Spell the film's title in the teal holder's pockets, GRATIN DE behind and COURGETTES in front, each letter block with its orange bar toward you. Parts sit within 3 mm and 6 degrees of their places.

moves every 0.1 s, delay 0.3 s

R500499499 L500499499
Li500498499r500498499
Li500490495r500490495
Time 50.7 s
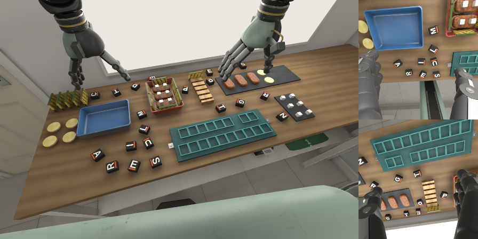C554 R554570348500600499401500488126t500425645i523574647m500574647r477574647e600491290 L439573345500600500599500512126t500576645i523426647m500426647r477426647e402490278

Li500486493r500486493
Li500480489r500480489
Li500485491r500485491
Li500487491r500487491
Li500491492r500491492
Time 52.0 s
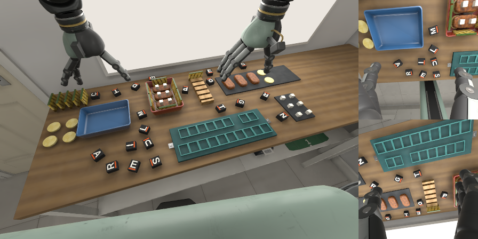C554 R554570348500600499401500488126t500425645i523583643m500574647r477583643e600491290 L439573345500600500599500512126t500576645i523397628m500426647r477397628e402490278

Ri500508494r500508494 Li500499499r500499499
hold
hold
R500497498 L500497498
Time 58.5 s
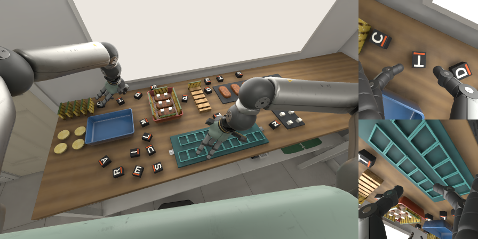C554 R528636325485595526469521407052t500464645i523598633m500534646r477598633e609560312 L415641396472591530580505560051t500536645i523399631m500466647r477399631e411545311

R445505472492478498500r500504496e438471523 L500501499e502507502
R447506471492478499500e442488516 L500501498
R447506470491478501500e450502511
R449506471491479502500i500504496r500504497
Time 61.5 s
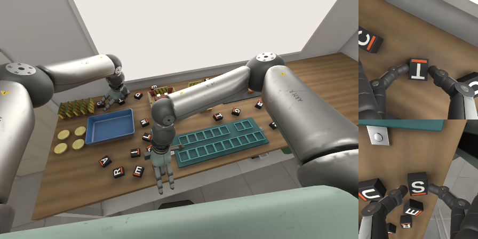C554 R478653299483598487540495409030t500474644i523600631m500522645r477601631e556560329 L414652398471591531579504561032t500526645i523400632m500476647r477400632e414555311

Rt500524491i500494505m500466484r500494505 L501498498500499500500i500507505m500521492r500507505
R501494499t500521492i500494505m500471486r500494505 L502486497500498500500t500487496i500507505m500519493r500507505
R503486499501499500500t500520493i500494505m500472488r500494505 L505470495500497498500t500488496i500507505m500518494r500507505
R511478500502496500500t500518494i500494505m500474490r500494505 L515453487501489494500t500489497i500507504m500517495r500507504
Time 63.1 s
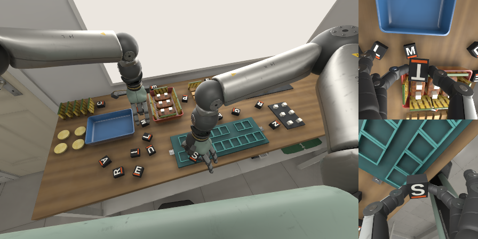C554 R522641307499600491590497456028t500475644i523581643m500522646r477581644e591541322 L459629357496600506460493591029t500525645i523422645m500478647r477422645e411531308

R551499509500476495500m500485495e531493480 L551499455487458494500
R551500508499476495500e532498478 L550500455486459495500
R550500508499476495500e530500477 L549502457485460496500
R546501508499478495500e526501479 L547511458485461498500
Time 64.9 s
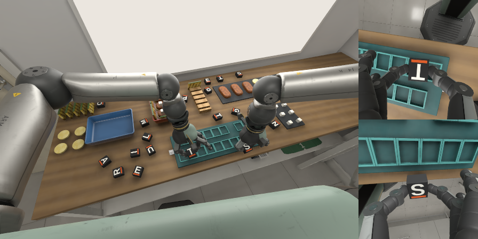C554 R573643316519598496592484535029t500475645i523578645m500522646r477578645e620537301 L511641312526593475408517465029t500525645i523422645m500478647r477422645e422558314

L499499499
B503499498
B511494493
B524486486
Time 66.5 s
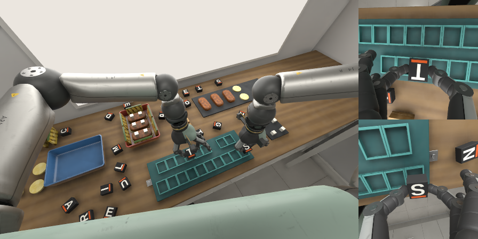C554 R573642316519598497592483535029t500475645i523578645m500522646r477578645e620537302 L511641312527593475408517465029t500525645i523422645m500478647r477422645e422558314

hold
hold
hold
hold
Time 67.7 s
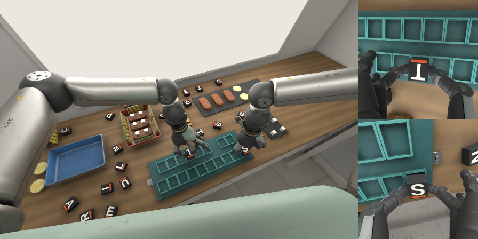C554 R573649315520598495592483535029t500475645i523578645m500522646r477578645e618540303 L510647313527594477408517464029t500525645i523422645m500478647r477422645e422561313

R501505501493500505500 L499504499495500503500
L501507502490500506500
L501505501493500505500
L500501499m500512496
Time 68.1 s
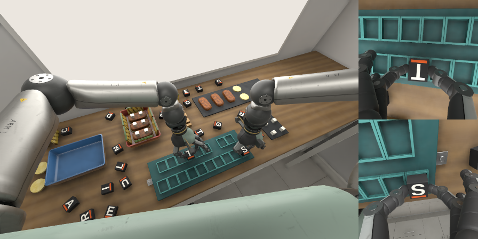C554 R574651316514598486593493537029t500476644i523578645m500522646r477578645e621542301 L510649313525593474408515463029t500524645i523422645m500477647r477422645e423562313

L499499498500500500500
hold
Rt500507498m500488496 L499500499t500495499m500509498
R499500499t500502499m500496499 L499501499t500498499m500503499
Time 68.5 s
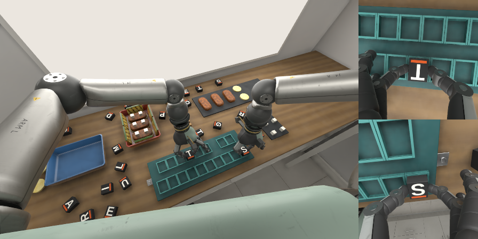C554 R574651316513598486593493537029t500476644i523578645m500522646r477578645e621542301 L510650313521592468408508463029t500525645i523422645m500478647r477422645e428562314

R499501499t500499500m500501500 L499501498t500501500m500499500
hold
Rt500499500 Lt500502500
Rt500498500m500501500 Lm500500499
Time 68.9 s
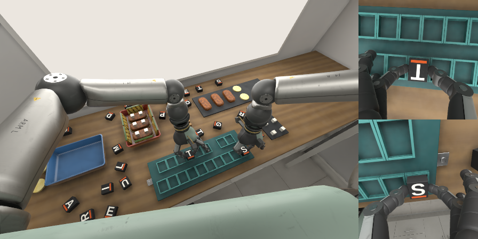C554 R574651316513598486593493537031t500475644i523578645m500524646r477578645e621542301 L510651314521592468408508463031t500525644i523422645m500476647r477422645e428562314

R500498499t500496500m500502500 L499498499t500504501m500498500
R500496499t500492500i500508496m500507500r500508496 L499491499t500509501i500492496m500493500r500492496
R499493499t500488500i500514492m500510500r500515491 L499481499t500513500i500484491m500489500r500484491
R499487499i500517490m500510500r500519488 L496466500t500513500i500483490m500488500r500483490e496472503
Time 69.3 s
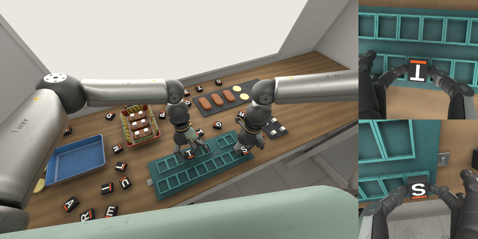C554 R574651316513598486593493537034t500474644i523578645m500525646r477578645e621542301 L510651313521592468408508463033t500526644i523422645m500475646r477422645e428562314

R499482499500502499500i500513491r500516490 L491455501500501500500t500512500i500485490m500489500r500485490e492459501
R501480500500506499500i500511492r500512492 L477461504501504500500t500507500i500490492r500490492e482465498
R503482502501512498500i500508494 L461474506502507500500i500493494r500493494e474474493
R505488504502521497500i500506495r500503497 L447488509502509500500i500495496r500495496e467473490
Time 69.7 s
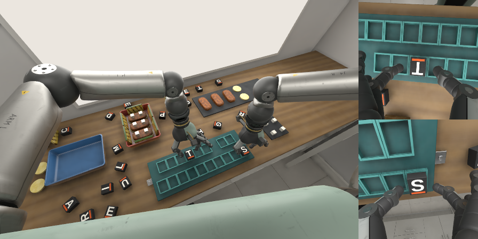C554 R574646316513598486593493536054t500463644i523594636m500535646r477595635e621540300 L509638314521593468407508463058t500539645i523405635m500463647r477405635e425552315

R507494507503529496500 L438496512503510500500e464474486
R510498508503534495500r500503497e502501497 L435500513503511501500e466482486
R511499509503535495500i500503497e501500498 L436500512502511501500e468487485
R510499509504536495500 L436499512502511501500e470488484
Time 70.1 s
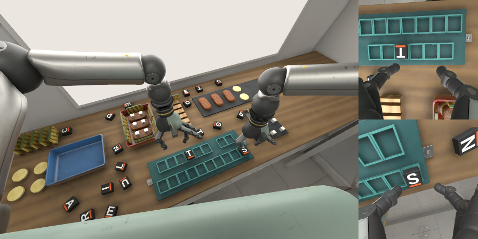C554 R576641318513598484599488507057t500462644i523601631m500536646r477600632e624538297 L488631318517594470404510475065t500542645i523397629m500459647r477397629e411540310

R511500509504537494500i500504496 L435500512503511501500e473488483
R510499509504537494500i500504496 L436500512503511501500
R510499509504537494500 L434500512502511501500
R511499509503537494500 L435500512502511501500
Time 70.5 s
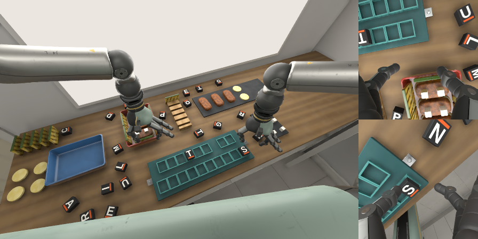C554 R581641322512598483587481454057t500462644i523600632m500536646r477600631e625539296 L460631324512595471401510492065t500542645i523397629m500459647r477397629e397535303

R511499508503536494500 L436499512502511501500
R511499508503537493500 L435499512502511501500e488491488
R510499509504537493500 L436499512502511501500e493490491
R511499509504537493500 L435500512502512502500
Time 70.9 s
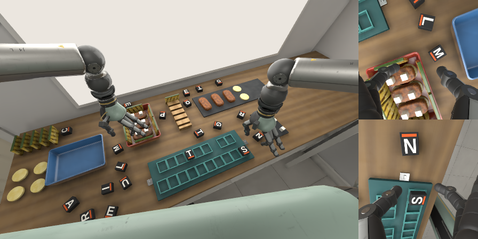C554 R586641326511598481547478415057t500462644i523600632m500536646r477600631e626541295 L432631330507596472401509508065t500542645i523397629m500459647r477397629e387532295

R511499509503536493500e498500503 L436500512502512502500
R511499509503537493500e495495505 L435500513501511501500
R511500509503537493500e495493505 L436500513501511501500
R510502509503536493500e496497505 L437501512501512502500
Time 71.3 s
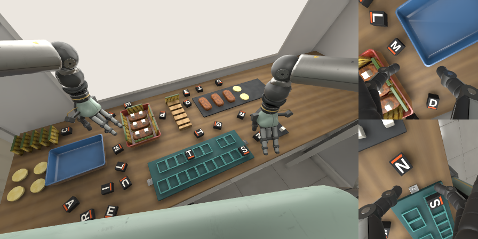C554 R591641331511597480493480402057t500462644i523600632m500536646r477600631e626541295 L404631336501597474403508525065t500542645i523397629m500459647r477397629e383529291

R510505509503535493500e497502505 L437503512501512502500
R510509507503532493500e496505506 L439517511501511502500e508524514
R509512506503527494500 L445531511501510502500e508539516
R506511504502519496500 L460535507501507501500e509543515
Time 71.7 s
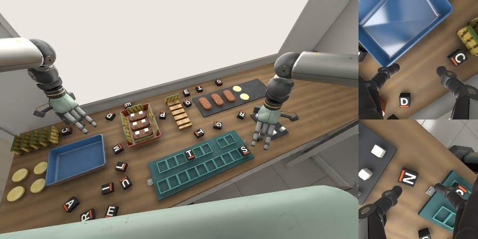C554 R596643335510597478441488420057t500462644i523600632m500536646r477600631e625540296 L376632342496597475409506541065t500542645i523397629m500459647r477397629e385530293

R503508502501512497500 L475530504501505501500e509538511
R501504500 L489518501
hold
R501499498
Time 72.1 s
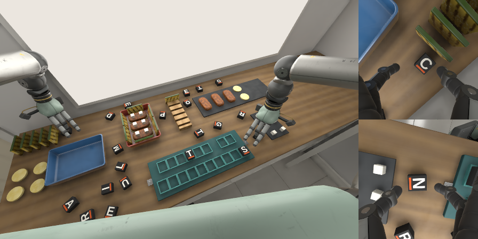C554 R599647337510597478419495442057t500462644i523600632m500536646r477600631e625542297 L357644346492597476414505551065t500542645i523397629m500459647r477397629e387545297

L502499498500500500500
hold
hold
hold
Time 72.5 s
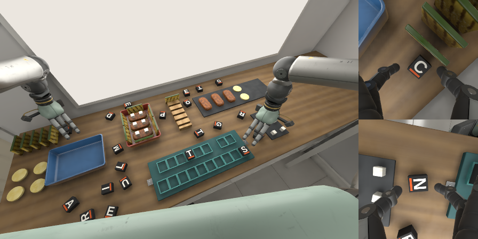C554 R599647337510597478418496442057t500462644i523600632m500536646r477600631e624542298 L356646347491597477414504551065t500542645i523397629m500459647r477397629e388547298

L500499498
L501499497
hold
hold
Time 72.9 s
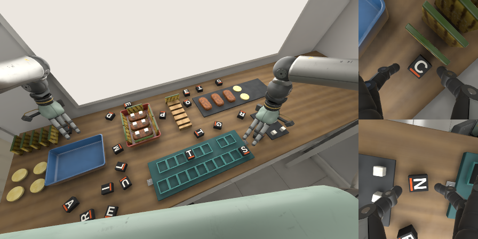C554 R599647337510597478418496442057t500462644i523600632m500536646r477600631e624542298 L357646346491597477414504551065t500542645i523397629m500459647r477397629e388547298

hold
R501505498500501500500t500503500i500503497m500497500r500502498 L500505500t500497500m500503500
R501510497t500507500m500493500 L500510501t500493500m500507500
R500512497t500510500m500490500 L500512501t500490500m500510500
R500511498t500502500m500497500 L500511501t500488500m500512500
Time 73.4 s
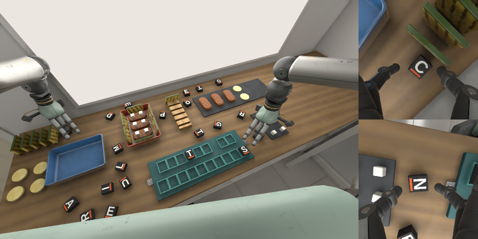C554 R599648337510597478418496442057t500462644i523600632m500536646r477600631e624543298 L357646346491597477414504551065t500542645i523397629m500459647r477397629e388548298

R500508498t500511498i500502499m500484496r500501499 L500508500t500488500m500512500
R500505499t500501500i500504497m500498500r500503497 L500505498t500492500m500507500
R499503499t500504501m500497501 L500503498t500491498i500502502m500513497r500502502
Rt500506499i500501499m500491498r500503498 Lt500481494i500505504m500528489r500505504
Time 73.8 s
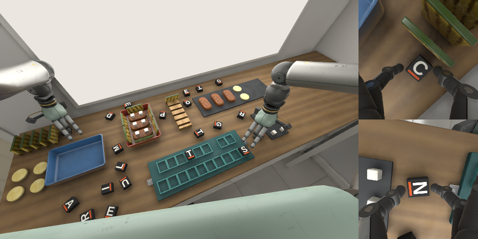C554 R599653336510597478418495443043t500468644i523599632m500529646r477600632e624545298 L357651348491597477414504551045t500533645i523397629m500470647r477397629e390552300

R500500499t500516496i500497502m500475491r500499500 Lt500473489i500506505m500538481r500506505
Rt500521492i500494505m500467485r500496503 Lt500476491i500506505m500532485r500506505
R500496499t500518494i500493505m500473489r500494505 Lt500478492i500506505m500530487r500506505
R500491498i500495504m500474491r500494505 L501497497t500480493i500506505m500527488r500506505
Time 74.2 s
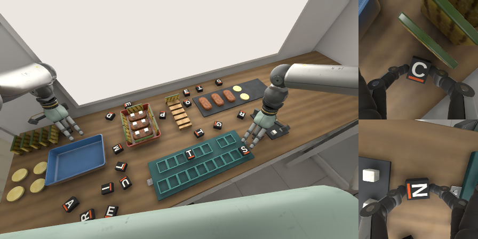C554 R599654336510597478418496443036t500471645i523600631m500525646r477600632e624545299 L356653348491597477414504551029t500526644i523400632m500479645r477400632e391553300

R497486498501502500500t500516496i500496503m500476492r500493505 L500487497t500482494i500507505m500526490r500507505
R494482497501505500500t500515496m500478492r500494504 L501476497t500483494m500524490
R489479496502509500500t500514497m500479493r500494504 L506465496501502499500t500483495m500523491
R483480494503513499500t500513497i500499500m500481494r500494504 L513462492500506499500t500484495i500503502r500503502
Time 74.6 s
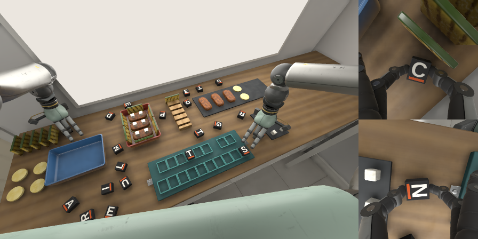C554 R599652336510597478418496443034t500472644i523590639m500524646r477594637e624544297 L357652347491597477414504551028t500525644i523407637m500479645r477407637e390551300

R478482492504517499500t500512497m500482494 L527472484500512498500i500503502m500522492r500503502
R473485491505521500500t500511497m500483495e503495496 L542484477501518497500t500485495
R469491489506524500500t500510497i500496502m500485495r500499500e500497499 L551493472501523496500m500521492r500501500
R467495489506525500500i500494504m500485496 L557497470500526496500
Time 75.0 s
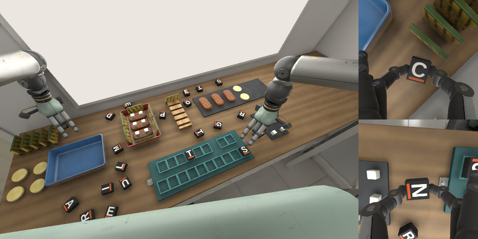C554 R593644335508598480410499457034t500472645i523589640m500524646r477587641e626542295 L360638346490597478418505557029t500525644i523412640m500479646r477412640e382538293

R467498489505525501500i500493504m500486496 L559500470500526497500m500520493r500501500
R468500490504526502500t500509498r500497501 L559500470500526497500r500504502
R467500490504527502500i500499500r500496502 L559499469499527497500
R467499489504526502500i500499500r500496502 L558498469499527497500t500486496r500505502
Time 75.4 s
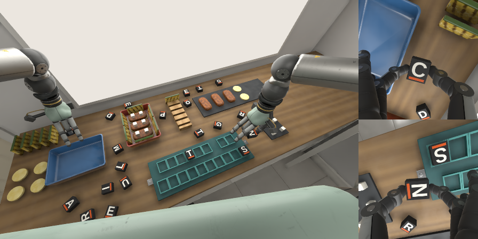C554 R580641331503599487400502490035t500472645i523585642m500524646r477584642e627542295 L383636334488598483443507582029t500525644i523414642m500478646r477414641e375531283

R467499489504526503500i500498500r500496502e494500507 L558499469499526498500r500504502e512493512
R467499489503526504500e493500508 L558500469499526498500r500503501e519493519
R467499489503526504500i500497501m500487496e492501510 L559499469499527498500r500503501e526494524
R467500489502526504500r500498500 L558499469499526499500m500519494
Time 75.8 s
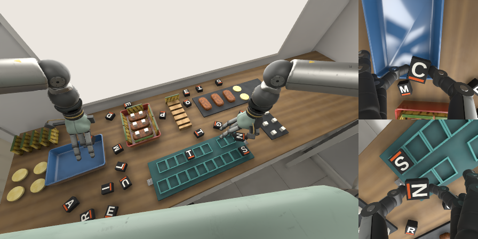C554 R565641327497600494404499529035t500472645i523581644m500524646r477581644e625543297 L408636321485598488480509598029t500525644i523414642m500478646r477419644e377529284

R467500490502527505500 L557500469498526500500
R468500490502526505500 L557500470498526500500
R469502490501524505500 L557499470498526500500
R472503490500522505500 L557499470498526500500t500488497m500518494e563497530
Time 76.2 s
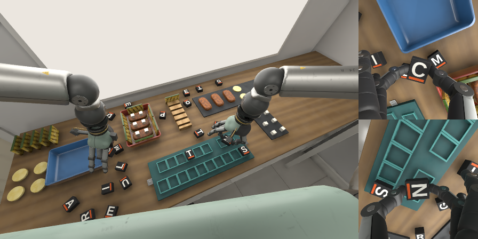C554 R550641324491600501423492563035t500472645i523578645m500524646r477577645e621544302 L433636308482598494519510598029t500525644i523414642m500478646r477422645e390527296

R476503491500519504500 L558500469497526500500t500489497e575493525
R481502493501515504500 L558501469497526501500m500517494e579496520
R488502496501509503500 L554507471498525501500e577507513
R492502497500506502500 L549514473498523501500t500490497m500516495
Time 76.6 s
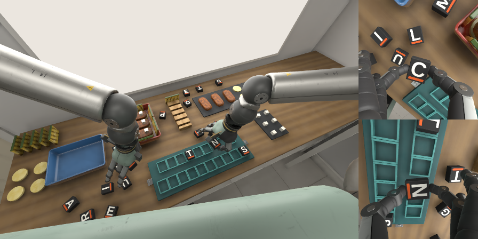C554 R538642320486599506450487586035t500472645i523578645m500524646r477577645e615546308 L458636295479598499556513582029t500525645i523414642m500478646r477423645e419525309

R496500498 L535515480498516501500
L522512487499510500500
L508507494500505500500
L501502498
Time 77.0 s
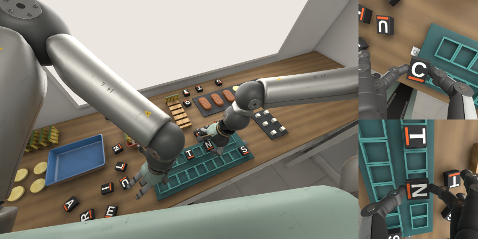C554 R532644319483598509463485592035t500472645i523578645m500524646r477577645e613547310 L480640284476597503580518557029t500525645i523414642m500478646r477423645e449530313

hold
hold
hold
hold
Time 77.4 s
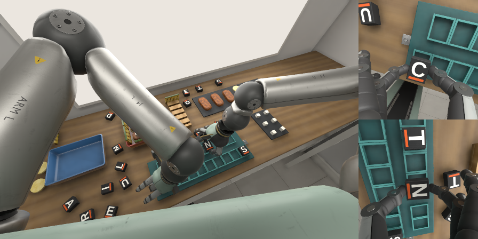C554 R532644319483598509462485592035t500472645i523578645m500524646r477577645e613547309 L484643282476597504584518552029t500525645i523414642m500478646r477423645e453531313

hold
L498500500
hold
hold
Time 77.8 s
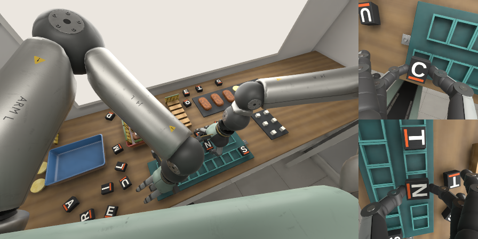C554 R532644319483598509463485592035t500472645i523578645m500524646r477577645e613547309 L484643282476597504584518552029t500525645i523414642m500478646r477423645e453531313

hold
R498507501500500499500 L499506498500499500500
R497514503499500498500e489504509 L498513498501498501500
R497514503499500498500 L498513499
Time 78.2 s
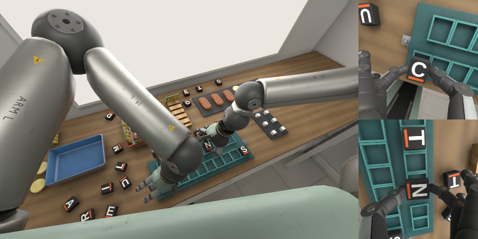C554 R532644319483598509462485591035t500472645i523578645m500524646r477577645e613547309 L484643282476597504584518552029t500525645i523414642m500478646r477423645e453531313

R498508501 L499509500
R499504497 L500504500
R499502495499500501500 L500502501501500499500
R500504498494500503500 L499504499506500496500
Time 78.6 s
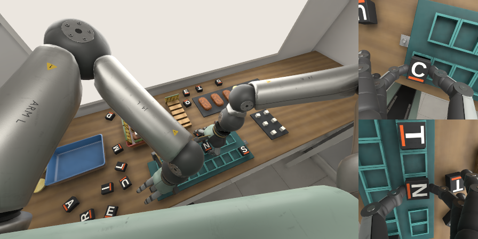C554 R532649320485599508462487592035t500472645i523578645m500524646r477577645e610549312 L484648282475597505582519553029t500525645i523414642m500478646r477423645e455535313

R501506502490500505500 L498506496510500494500
R501505502493500505500 L498505496507500495500
L499501498503500498500
hold
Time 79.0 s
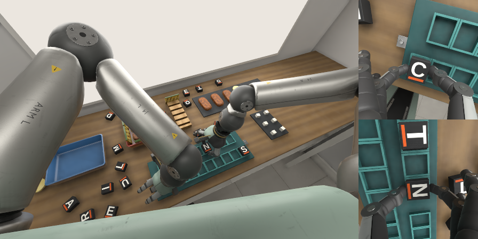C554 R532651320481598500463493592035t500472645i523578645m500525646r477577645e612551310 L484650282480597512583511554029t500525645i523414642m500477646r477423645e457537313

L499500499
Rt500506499m500489497 Lt500493498m500512497
R499500499t500502499m500496499 L499501499t500498499m500504499
R499501499t500499500m500501500 L499502499t500501500m500499500
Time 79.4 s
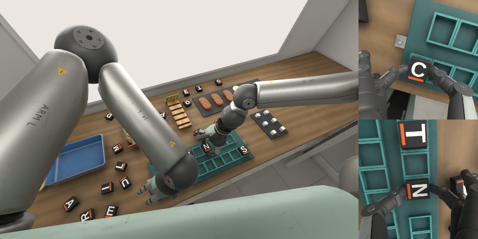C554 R532652320479598498463494593035t500472645i523578645m500525646r477577645e614552309 L483651282481597515583508555030t500525645i523414642m500477646r477423645e457537313

hold
Rt500499500m500501500
R499500499t500499500 L499500499t500502501m500500499
R499498499t500497500i500503499m500503500r500503499 L499499499t500505501m500498500
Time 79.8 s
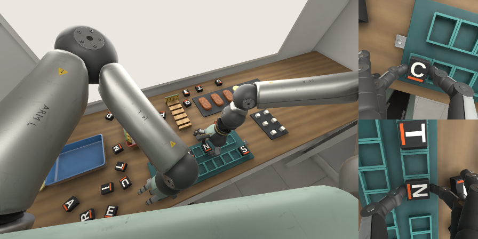C554 R532652320479598499463493593038t500471645i523578645m500526646r477578645e613552309 L483651282482597515583508555032t500525644i523414642m500475647r477423645e457537313

R499493499t500492500i500510495m500508500r500506497 L499497499t500510501i500495496m500494500r500492496
R499487499t500489500i500514492m500510500r500516491 L499494499t500515500i500492494m500490500r500486492
R499476501t500493500i500514492r500518489 L499488499t500512500i500491493m500490500r500486492
R498468506500499499500i500513491 L498483498500499500500t500507500i500488491r500487492
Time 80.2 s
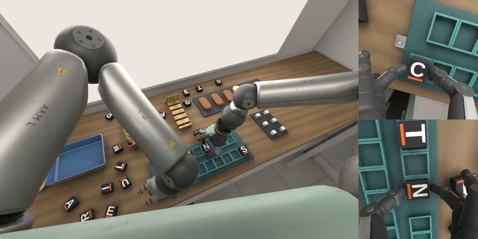C554 R532651320479598498463493593043t500468645i523581644m500529647r477580644e614551309 L483650282481597515583508555038t500528645i523413641m500473647r477421644e457537313

R493471518500498498500i500510492r500508494e489480508 L495481499500494499500t500502500r500490494
R488479532501497497500i500508494r500506496 L490483500500489498500i500493495r500492494
R485489546502497496500r500505496 L482489501499481498500r500493495
R482497555502496496500i500503498 L477494502499474497500
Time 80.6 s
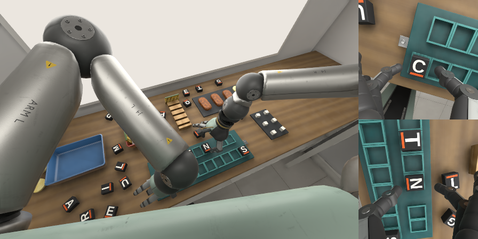C554 R531640324480598498461494592057t500462645i523597634m500537646r477597633e612545310 L482644282481597514581507558057t500539645i523401632m500464647r477404635e454532313

R481499559502496495500r500501499e458492524 L474498502500469497500i500499499
R481499561502496495500r500503497e453491523 L471499501500465498500r500496496
R481498559503496495500 L470499501499464499500
R481498560503495495500 L470499501499464499500e451499492
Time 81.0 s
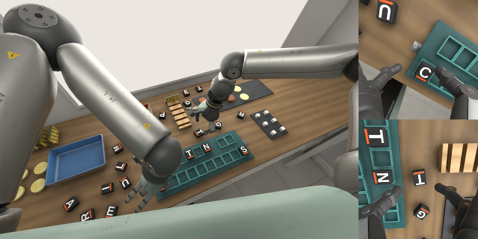C554 R525637347486599499456495590058t500462645i523603629m500537646r477599632e597541319 L474641283482598506555505583057t500538645i523399631m500463647r477400632e438530313

R482499560503495495500 L470500501499464500500r500497498
R483500557503496495500 L470500501499465502500
R486501549502497496500 L470502501499465503500r500497497
R489503539502497497500 L472505502499466503500
